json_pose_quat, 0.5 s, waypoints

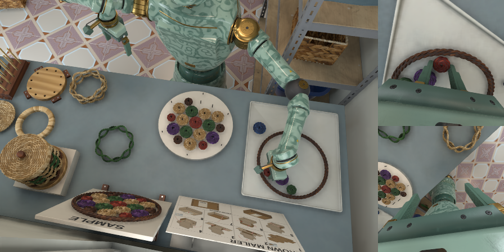R 397 -210 281, 1 0 -100, -33 -94 0, 110. L 583 527 19, 0 0 -100, -89 -46 0, 38. Base. Camera 965 332 1140, -37 -16 -92, -37 93 -1
{"right": {"position": [0.397, -0.210, 0.281], "rotation": [0.002, -0.986, 0.166, -0.003], "gripper": 0.110}, "left": {"position": [0.583, 0.527, 0.019], "rotation": [0.002, -0.854, 0.521, -0.001], "gripper": 0.038}, "base": [0.000, 0.000, 0.000]}

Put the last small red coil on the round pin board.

{"right": {"position": [0.396, -0.209, 0.282], "rotation": [0.000, -0.987, 0.163, 0.000]}, "left": {"position": [0.563, 0.497, 0.079], "rotation": [0.002, -0.887, 0.463, -0.001], "gripper": 0.031}, "base": [-0.001, 0.000, 0.001]}
